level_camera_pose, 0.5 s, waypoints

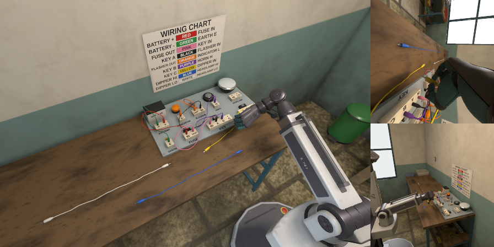R 230 725 611, -61 69 39, -53 1 -85, 0, tips 18 37 104, 19 58 104, 7 32 70, -8 29 64, -17 31 57. Base. Camera 841, -2 76 65, 100 3 0
R557681403439569539447501415000t500500500i500500500m500500500r500500500l500500500 B500500500

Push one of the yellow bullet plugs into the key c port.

R557686403t500505497i501495497r500500499l500500501
